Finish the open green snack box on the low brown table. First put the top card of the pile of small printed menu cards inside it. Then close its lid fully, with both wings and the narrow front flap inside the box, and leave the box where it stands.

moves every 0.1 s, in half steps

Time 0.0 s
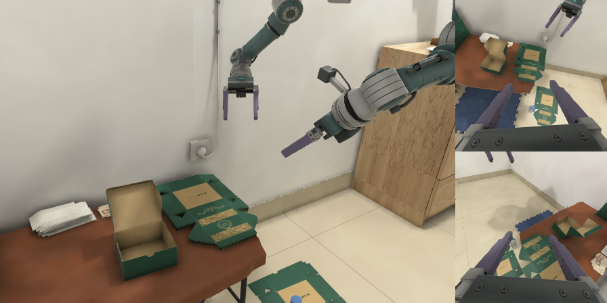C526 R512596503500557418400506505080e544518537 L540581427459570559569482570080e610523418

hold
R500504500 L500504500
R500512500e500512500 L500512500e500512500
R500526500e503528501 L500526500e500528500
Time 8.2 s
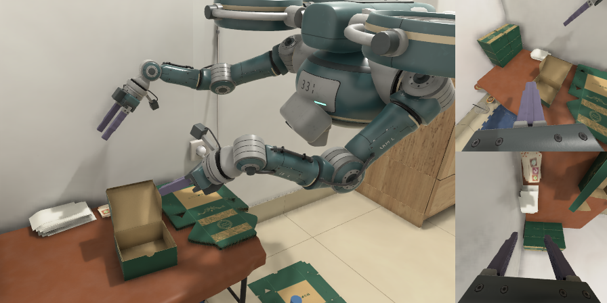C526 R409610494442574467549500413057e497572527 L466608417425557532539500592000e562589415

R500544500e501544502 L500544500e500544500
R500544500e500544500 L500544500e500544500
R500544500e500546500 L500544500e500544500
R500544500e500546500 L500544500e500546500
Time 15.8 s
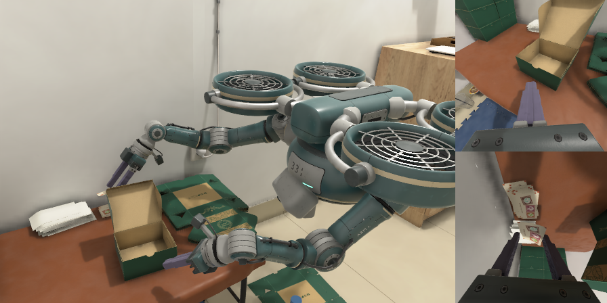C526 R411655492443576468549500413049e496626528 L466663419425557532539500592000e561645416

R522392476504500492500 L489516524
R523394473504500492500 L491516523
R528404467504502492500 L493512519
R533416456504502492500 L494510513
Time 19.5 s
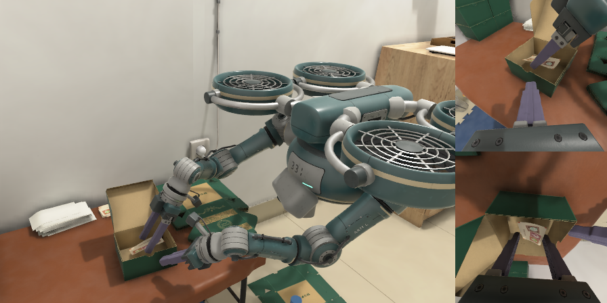C526 R448668440453585477544500410049e499634501 L462667426425557532539500592000e560645419

R500558500 L496502508
R500550500 L496502508
R500534500
R500518500500500500507 L498500504
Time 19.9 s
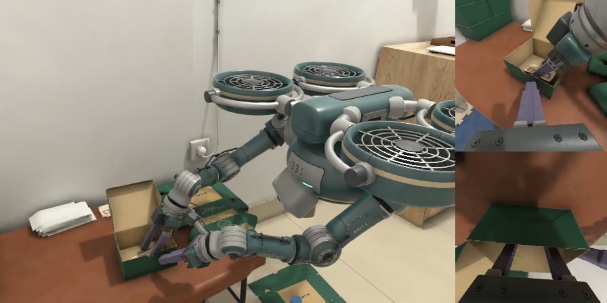C526 R448676440453585477544500410049e501638502 L461667428425557532539500592000e560644419

hold
R500502500
hold
hold
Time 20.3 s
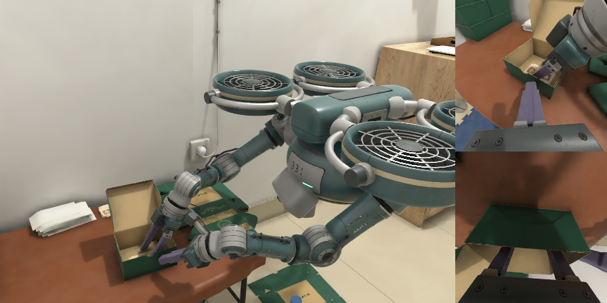C526 R448677440453585477544500410056e502638502 L461667428425557532539500592000e560644419

hold
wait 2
R500470500498500501497
R501440502
R499410503
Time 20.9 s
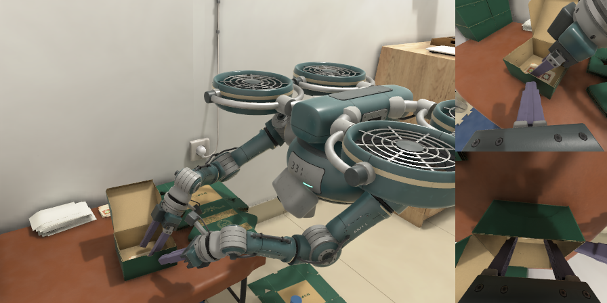C526 R448671440452584476544500410056e501637502 L462667428425557532539500592000e560644419

R498400501
R497392499
R498394501498498497461
R498398508496498493500
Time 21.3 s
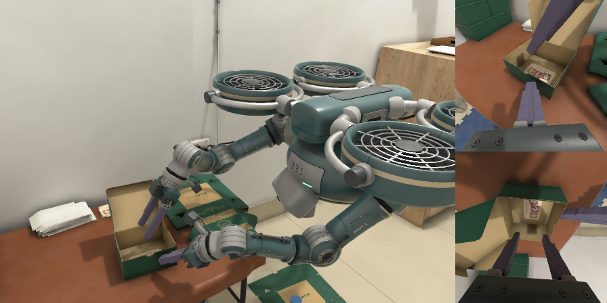C526 R448652440453585475545499411044e497628499 L461667428425557532539500592000e560644419

R497408514492498488464
R494420528492498484500
R490430543488498482474
R487444564487498480500e480456549
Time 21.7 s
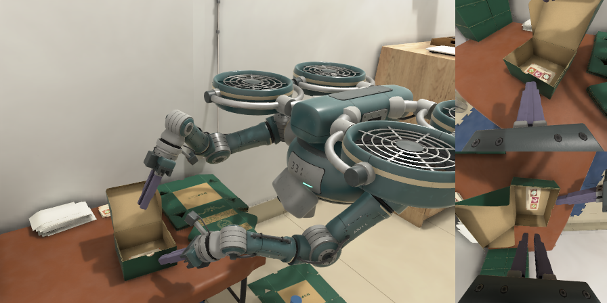C526 R447635445462587470546489412008e493618499 L461667428425557532539500592000e560644419

R485458579486498478500e480456575
R480474590486498478500e484458585 L501500502499500498500
R476484590485498477500e493470569
R471498584486498478500e499480553 L500500500
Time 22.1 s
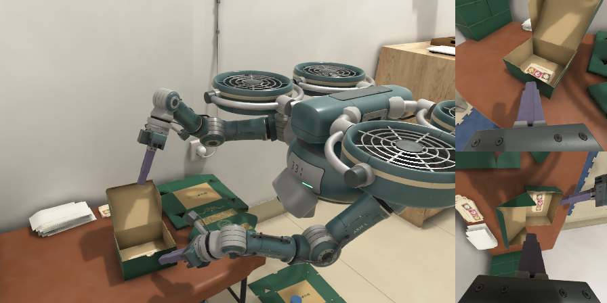C526 R443629461475588461544474414000e490611514 L462667428425558532539500592000e560644419

R472508574487498480500
R478518550491498487500
R488520525496500493500
R496516508
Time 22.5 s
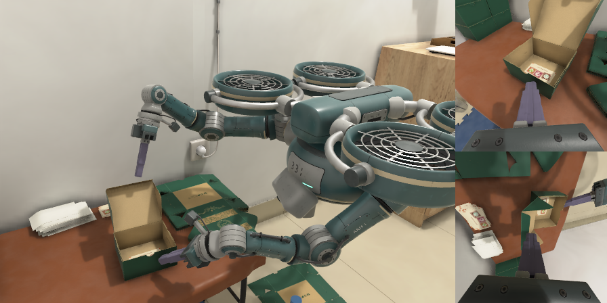C526 R439631472484587454542464417000e490609519 L461667428425558532539500592000e560644419

R498510501
R500504500
hold
hold
R501504497
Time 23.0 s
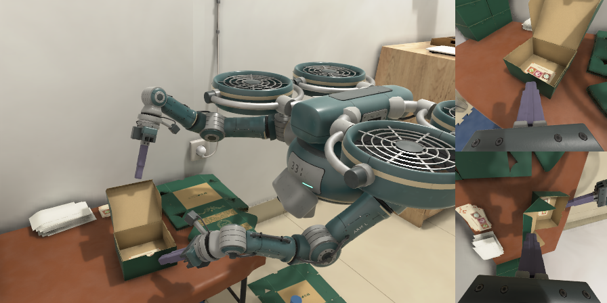C526 R439633472484588454542464417000e491610519 L461667428425558532539500592000e560644419

R501508497
R501512494 L500500500
R502514496
R502514496
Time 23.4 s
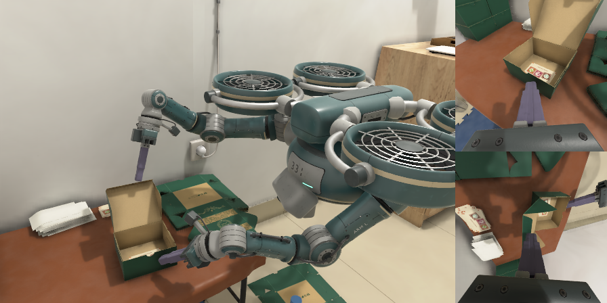C526 R439634471484588455542464416000e491612519 L461667428425558532539500592000e560644419

R501512497
R501508497
hold
hold
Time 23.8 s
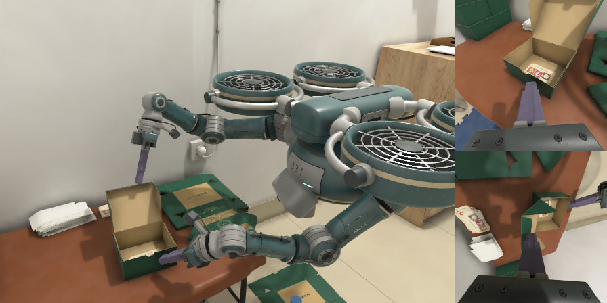C526 R439636471484588454542464416000e491613520 L461667428425558532539500592000e560644419

hold
R497494507501498497500
R494490516
R485498532
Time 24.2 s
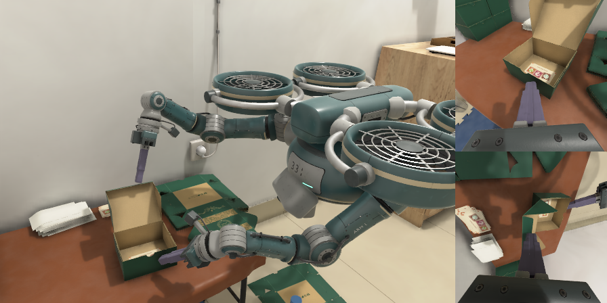C526 R439636471485588455542464417000e491611519 L461667428425558532539500592000e560644419

R478510543
R478522543
R483530533
R496538508
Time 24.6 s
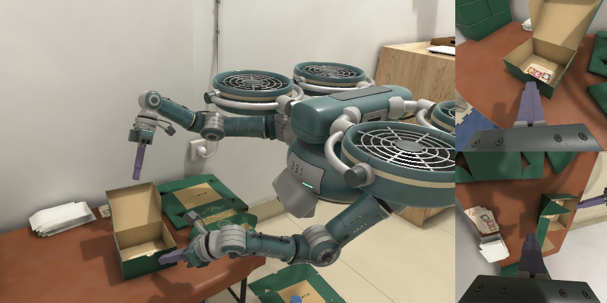C526 R435638479486588454542464417000e491611522 L461667428425558532539500592000e560644419

R507536486
R517512465
R523486451
R528466441
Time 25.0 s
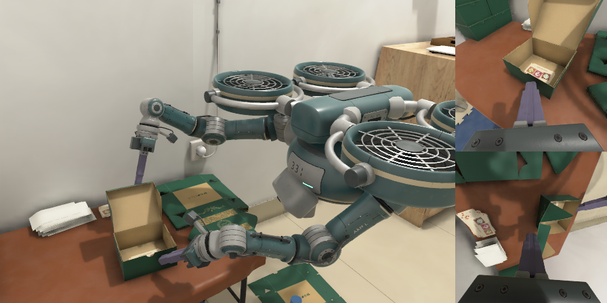C526 R437642474485588455542464417000e491614521 L462667428425558532539500592000e560644419

R534464435503500501500
R535472429
R538486427503500501500
R537500425
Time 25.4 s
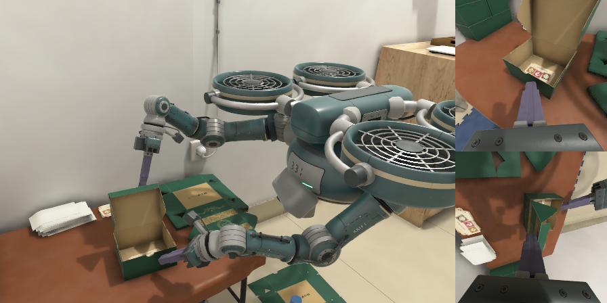C526 R444636461485589456542466416000e491614514 L461667428425558532539500592000e560644419

R538512427501500502500
R536526428
R534536435503500501500
R531550441
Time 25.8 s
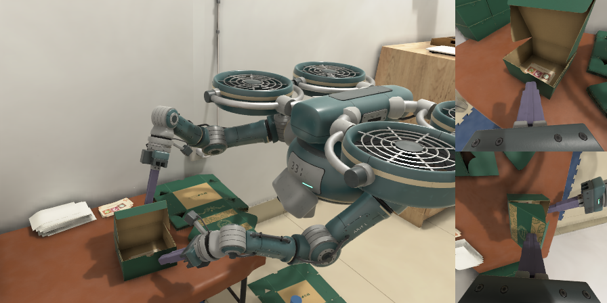C526 R451640447484589457542467415000e492618508 L461667428425558532539500592000e560644419

R528558448503498501500
R522566457
R517568467501500502500
R512558478
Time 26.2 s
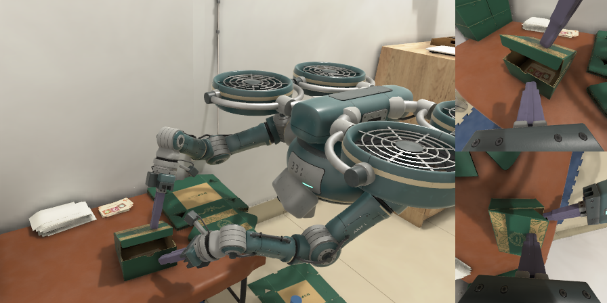C526 R455652439484590459543469415000e494624504 L461667428425558532539500592000e560644419

R507542488
R504526495
R501520497
R499512498
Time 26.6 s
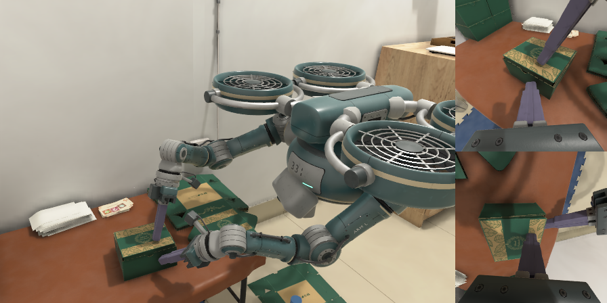C526 R457659437483590459543469415000e495628504 L461667428425558532539500592000e560644419

R500508500
hold
hold
R500500500
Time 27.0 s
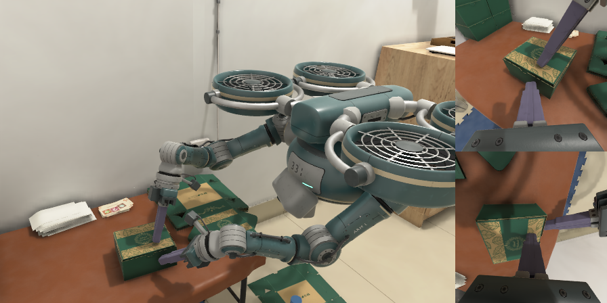C526 R457660437483590459543469415000e496628504 L461667428425558532539500592000e560644419

hold
hold
hold
R501478502500500500510 L504494492500500500510
R502456503500500500521 L509486485500502500523
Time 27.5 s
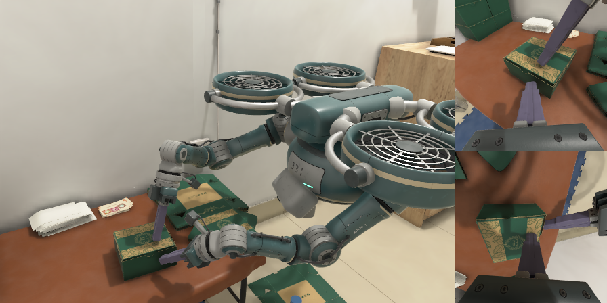C526 R457658437483590459543469415000e495628504 L462667427425558532539500592000e560644419

R503442508 L512478475
R504444514500500500534 L513476470501500502536
R507446517 L515474468
R509446521500500500539 L516476470500500500540
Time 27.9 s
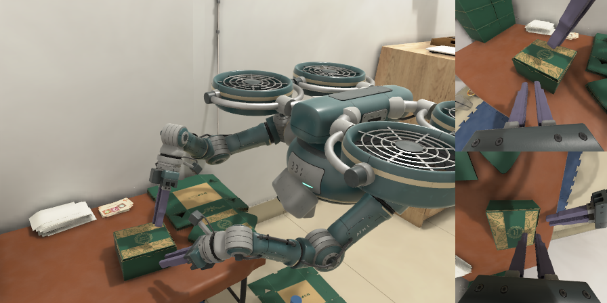C526 R458647440483589459543469415020e494623504 L465662421425557533540500592019e561645416

R509446521e489470509 L515474471500502500536
R508448519502500499530e488464515 L513474470500500500535
R505454516e488460515 L511476473
R503462512500500500513e491468515 L512482478500500500519
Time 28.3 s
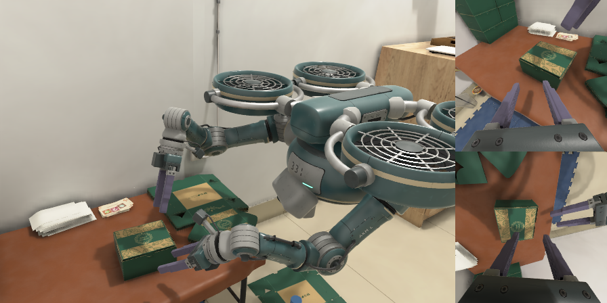C526 R459637443483590459543469415055e492617506 L467657416425557533540500592055e561644412

R504474509 L507488486
R503486505 L504494492
hold
R500496500
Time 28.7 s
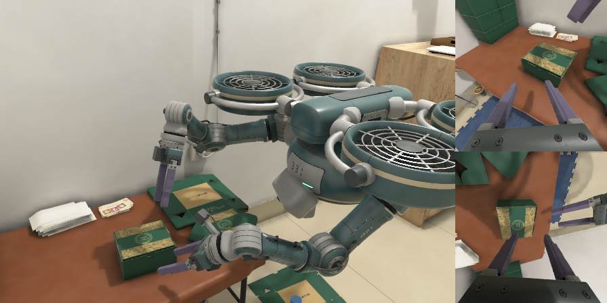C526 R459634444483590459543469415056e491614508 L468656415425557533540500592060e562644411

hold
hold
hold
hold
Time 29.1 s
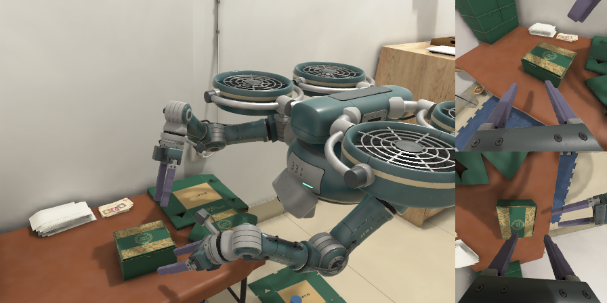C526 R459634444483590459543469415056e491614508 L468656415425557533540500592060e562644411

hold
hold
hold
hold
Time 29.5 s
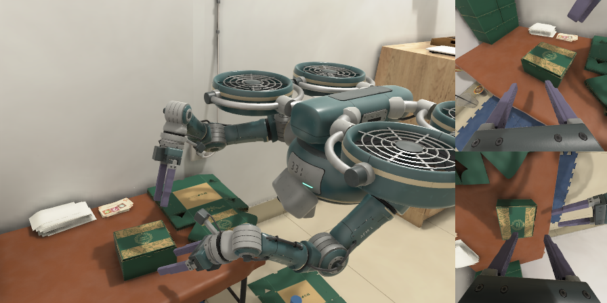C526 R459634444483590459543469415056e491614508 L468656415425557533540500592060e562644411

done
